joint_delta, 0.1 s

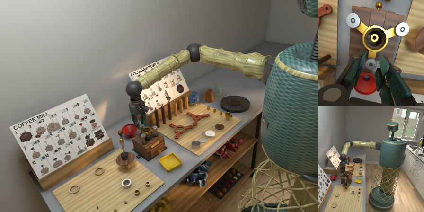R joints 91 52 83 97 -91 -84 -81, 782 -307 171, 0 -1 -100, 82 57 0, 31. Torso joints 710. Base. Camera 585 813 968, 6 -85 -52, -99 0 -11

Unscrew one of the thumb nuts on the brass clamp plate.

R501501499501500500755500 B500500500
